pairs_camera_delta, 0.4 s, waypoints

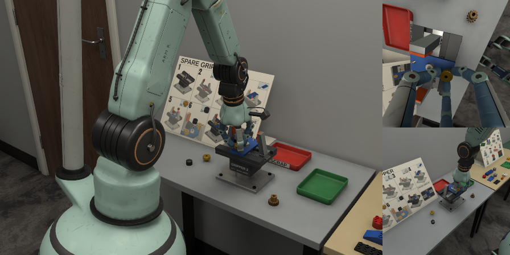R 142 49 1327, 14 82 56, -81 42 -40, 25, tips 0 -21 147, 18 10 147, -17 10 147. Base. Camera 1562, -3 -90 -44

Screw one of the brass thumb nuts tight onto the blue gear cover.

position x=+0 y=+1 z=+0 rotation rx=+7.4 ry=+42.7 rz=+29.2 grip=-18 thumb thumb_x=+0 thumb_y=+16 thumb_z=-7 index index_x=-19 index_y=-9 index_z=-10 middle middle_x=+18 middle_y=-12 middle_z=-11 | base forward=+0 left=+0 turn_left=+0.0
